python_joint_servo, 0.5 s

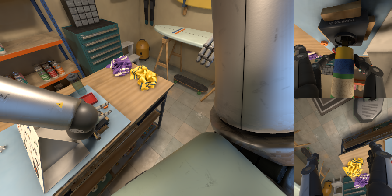R joints 150 -10 99 108 70 56 76, 347 -503 362, 0 0 -100, 0 100 0, 126, tips 0 -75 145, 23 74 147, 0 74 147, -23 74 147. L joints 127 0 -130 130 -65 -30 131, 517 69 111, 71 5 -71, -8 100 -1, 40, tips 0 33 145, 23 -97 134, 0 -25 146, -23 -104 128. Torso joints 724. Base. Camera 123 -41 579, 57 -33 -75, -50 -87 0
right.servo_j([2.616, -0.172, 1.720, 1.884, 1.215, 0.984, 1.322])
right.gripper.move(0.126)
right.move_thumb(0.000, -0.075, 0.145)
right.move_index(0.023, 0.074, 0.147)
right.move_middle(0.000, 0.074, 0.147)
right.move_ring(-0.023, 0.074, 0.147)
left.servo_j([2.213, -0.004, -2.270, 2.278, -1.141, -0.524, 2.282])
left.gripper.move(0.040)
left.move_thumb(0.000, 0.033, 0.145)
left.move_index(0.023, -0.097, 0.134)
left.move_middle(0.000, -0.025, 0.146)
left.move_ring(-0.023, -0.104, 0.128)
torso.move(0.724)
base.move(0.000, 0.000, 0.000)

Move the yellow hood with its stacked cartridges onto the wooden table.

right.servo_j([2.615, -0.171, 1.720, 1.883, 1.215, 0.984, 1.322])
left.servo_j([2.475, 0.161, -2.108, 2.325, -1.146, -0.233, 2.141])
left.gripper.move(0.025)
left.move_thumb(0.000, 0.009, 0.138)
left.move_index(0.023, -0.101, 0.130)
left.move_middle(0.000, 0.009, 0.132)
